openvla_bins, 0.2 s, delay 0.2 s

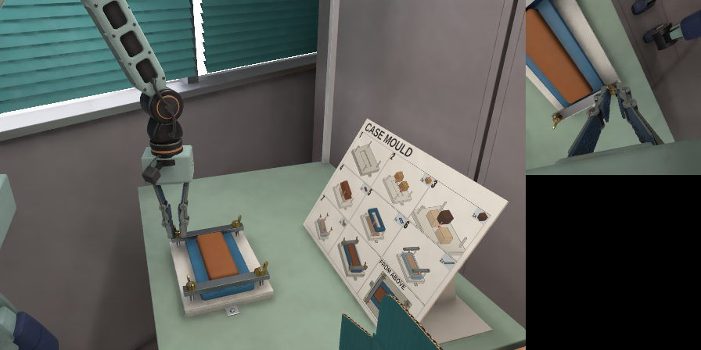R -190 115 940, 2 90 43, -100 4 -6, 14. Base. Camera 568, -1 -91 -42

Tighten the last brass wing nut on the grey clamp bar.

128 128 128 128 128 129 3 128 128 128
